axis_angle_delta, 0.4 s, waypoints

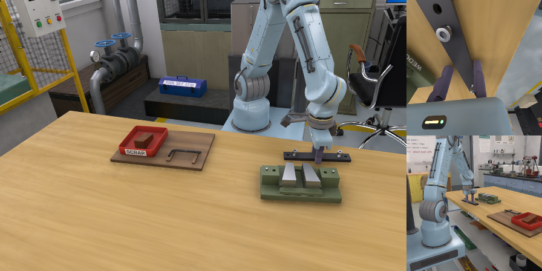R 367 257 18, -1 0 -100, -98 -21 0, 41. Camera 1150 225 549, -78 -32 -53, -34 94 -7

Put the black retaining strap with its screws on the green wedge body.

position: 0.2 0.0 -0.3; rotation: 0.30 -0.95 0.00 0.5; gripper: 0.1
